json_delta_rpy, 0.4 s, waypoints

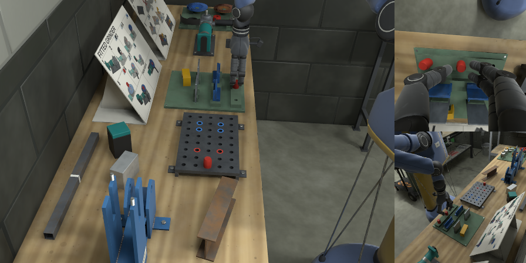R 401 -639 62, 0 0 -100, 33 94 0, 37, tips 0 -30 177, 15 30 178, -15 30 178. Camera 957 666 868, -24 -76 -61, -96 28 3

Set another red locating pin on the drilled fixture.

{"arm": {"position": {"x": -0.6, "y": 0.0, "z": -20.3}, "rotation": {"roll": -0.1, "pitch": -0.1, "yaw": 0.0}, "grip": 0.14, "thumb": {"thumb_x": 0.0, "thumb_y": 9.4, "thumb_z": 0.0}, "index": {"index_x": 0.0, "index_y": -7.6, "index_z": 0.0}, "middle": {"middle_x": 0.0, "middle_y": -7.6, "middle_z": 0.0}}}
